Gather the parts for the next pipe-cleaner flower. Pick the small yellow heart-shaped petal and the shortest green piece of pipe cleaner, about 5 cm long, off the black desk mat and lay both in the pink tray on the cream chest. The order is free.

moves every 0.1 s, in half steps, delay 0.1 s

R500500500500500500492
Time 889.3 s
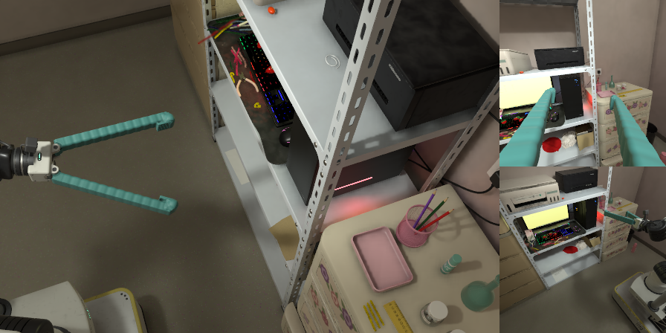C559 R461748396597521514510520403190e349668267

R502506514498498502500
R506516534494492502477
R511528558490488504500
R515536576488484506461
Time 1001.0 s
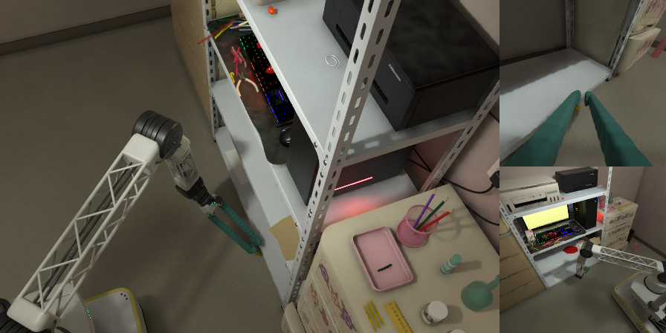C559 R515999451566565463451500413014e432818465

hold
hold
hold
hold
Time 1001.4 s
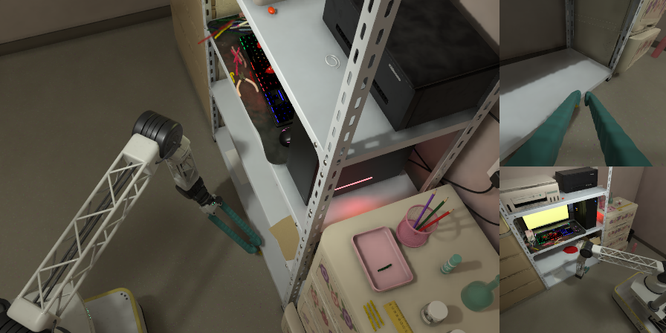C559 R515999451566565463451500413014e432818465

hold
hold
hold
hold
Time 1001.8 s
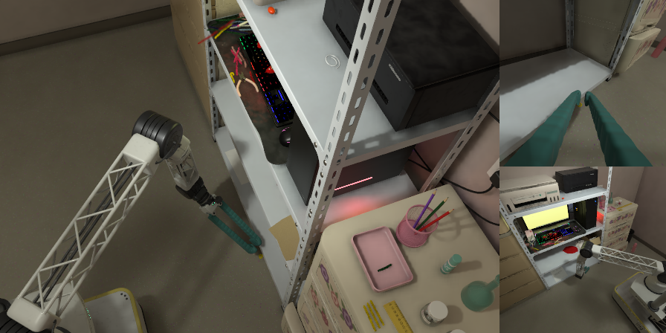C559 R515999451566565463451500413014e432818465

hold
hold
hold
hold
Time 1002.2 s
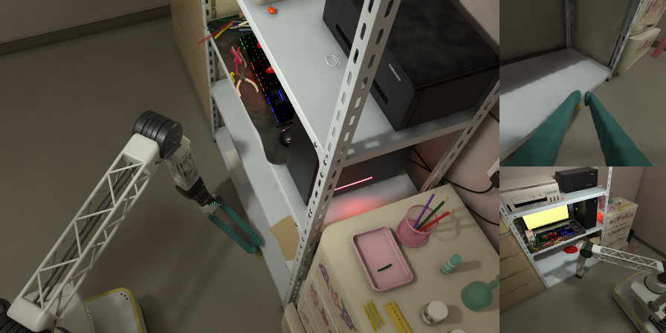C559 R515999451566565463451500413014e432818465

hold
hold
R478502502496496494514
R454508505492490488537
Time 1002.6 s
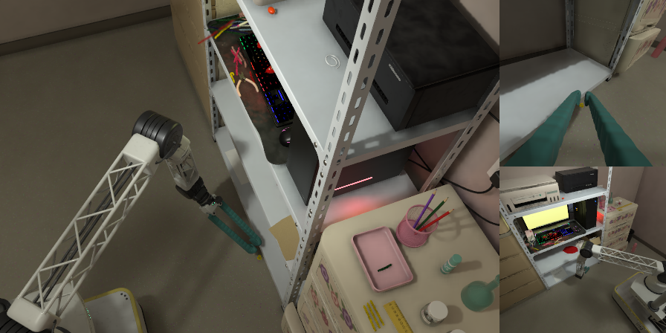C559 R515999451566565463451500413014e432818465

R432514507490482482500
R422518505488478478540
R418526509488476476540
R420534513490476476540
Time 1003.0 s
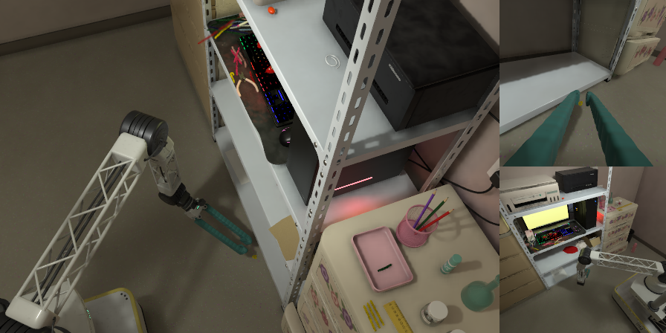C559 R503999452577555467461498408026e416829474

R428540515494476476540
R436542515498476478540
R450536513500480482540
R462526511500484488540
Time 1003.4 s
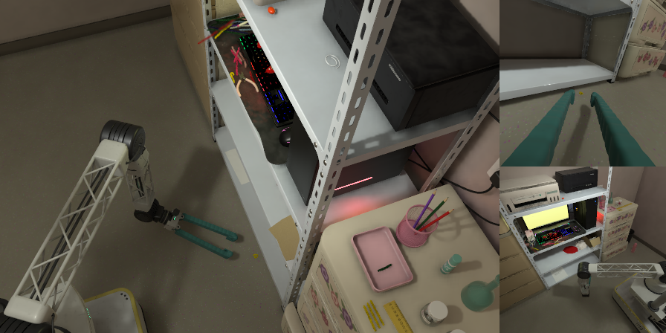C559 R487999455589540479477499403061e394852481

R480514506500492494540
R494504502500496498540
R500500500500500500532
hold
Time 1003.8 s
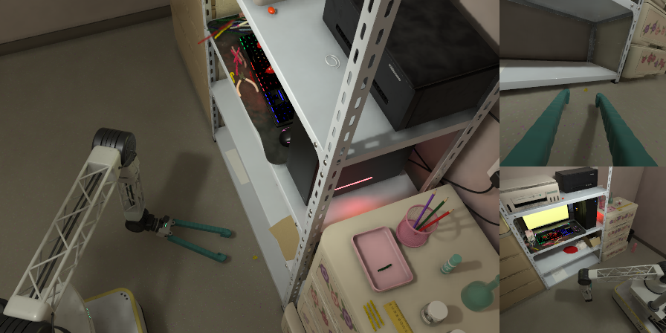C559 R482999457593534485484500401097e386862481

R500500500
hold
hold
hold
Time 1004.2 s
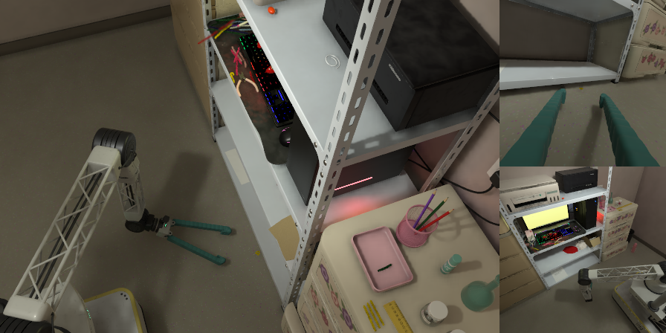C559 R482999456593534485484500401120e386862481

hold
hold
hold
hold
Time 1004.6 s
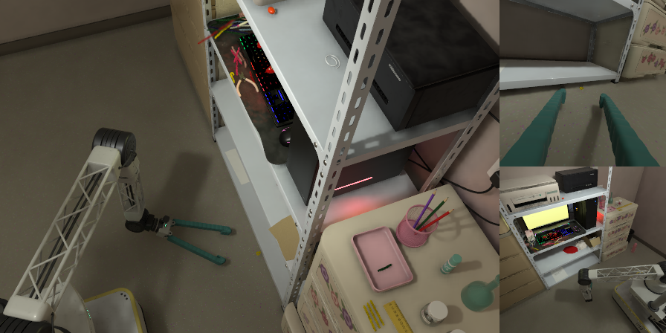C559 R482999456593534485484500401120e386861481

hold
hold
hold
hold
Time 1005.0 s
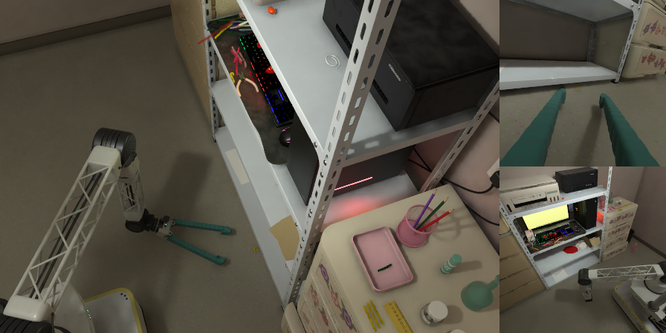C559 R482999456593534485484500401120e386861481

hold
hold
hold
hold
